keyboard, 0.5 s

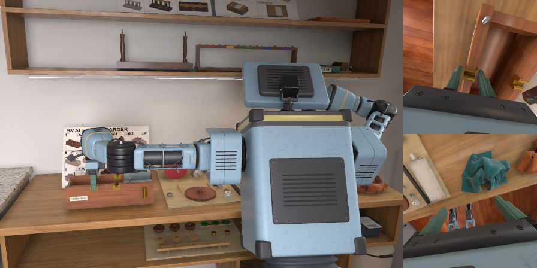R 489 374 1509, 0 100 0, 99 0 11, 110. L -432 557 1320, 0 100 -1, -20 1 98, 36. Base. Camera 654, 1 24 97, 100 -2 0

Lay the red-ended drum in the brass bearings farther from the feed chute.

L> r45
